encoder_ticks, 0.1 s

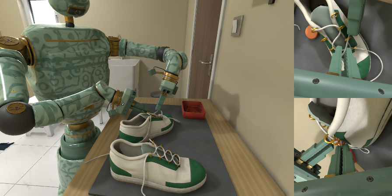R joints 71 20 -93 118 20 -74 15, 472 93 98, 68 59 -43, -44 -13 -89, 2. L joints 91 39 -83 91 -104 92 -122, 518 119 115, -13 -41 -90, -60 76 -26, 7. Torso joints 266. Base. Camera 871 -385 406, -59 72 -37, 77 64 0
2856,2272,988,3395,2274,1210,2217,2,3079,2487,1105,3088,866,3090,664,7,266,0,0,2048

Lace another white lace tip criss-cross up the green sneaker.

2876,2278,978,3448,2325,1142,2213,0,3122,2466,1082,3110,863,3149,650,8,265,0,0,2048
